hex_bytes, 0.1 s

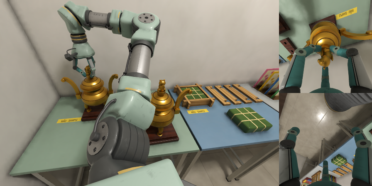R 420 231 0, 0 100 0, -28 0 96, 142, tips 0 -82 147, 71 41 147, -71 41 147. L -250 266 514, -1 100 1, -95 0 -32, 25, tips 0 21 145, 18 -10 145, -17 -11 145. Base. Head 74 37. Camera 518, 0 60 80, 100 0 0

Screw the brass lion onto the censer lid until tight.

8008008008008008000008008008008008008008008008008018017F8800800800EC680088784D89179087075D7A9873800800800800800
